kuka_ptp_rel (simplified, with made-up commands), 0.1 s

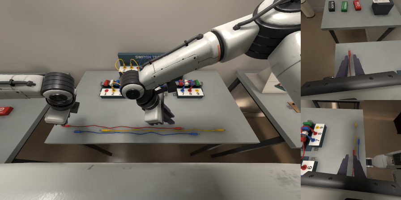R joints 103 1 -112 105 102 -98 15, 333 -92 81, 2 -54 -84, -99 8 -7, 19. L joints 106 60 -122 132 71 -102 -13, 335 380 78, 4 54 -84, 99 6 8, 19. Torso joints 332. Base. Head 0 54. Camera 142 0 491, 58 0 -81, 0 -100 0

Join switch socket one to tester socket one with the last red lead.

R: PTP_REL {A1 -1.32, A2 -1.60, A3 -1.34, A4 -1.30, A5 -0.18, A6 -0.70, A7 -0.34}
L: PTP_REL {A1 -1.73, A2 -2.00, A3 -0.98, A4 -0.99, A5 -0.97, A6 -0.42, A7 0.55}
